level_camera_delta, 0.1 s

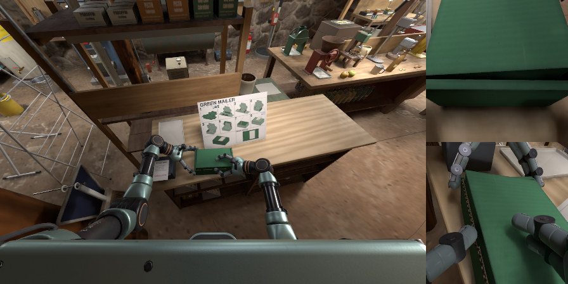R 26 668 352, -83 46 32, 22 -25 94, 39, tips 0 -28 146, 12 22 145, -12 35 147. L -105 704 398, 74 67 0, 1 0 -100, 126, tips 0 78 144, 12 -78 145, -12 -77 145. Base. Head 0 53. Camera 1618, 0 80 60, 100 0 0

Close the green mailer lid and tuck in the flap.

R499507497485500500516t500493500i500511501m500507500 L488490499500500500500t500507495i500492495m500494495 B500500500
